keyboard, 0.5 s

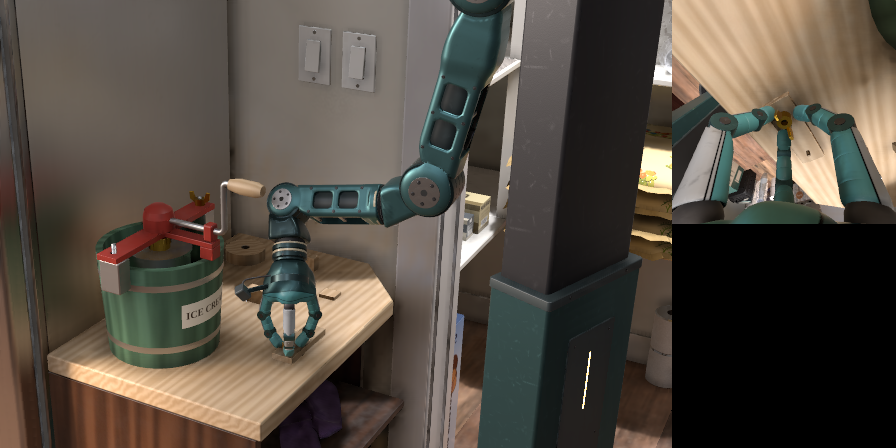R -63 914 1621, 0 100 0, -4 0 100, 27, tips 0 -21 152, 19 11 154, -20 11 152. Base. Camera 941, 1 39 92, 100 -2 0

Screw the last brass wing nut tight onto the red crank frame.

> x11 thumb 0 7 0 index 3 3 -1 middle 5 -3 0
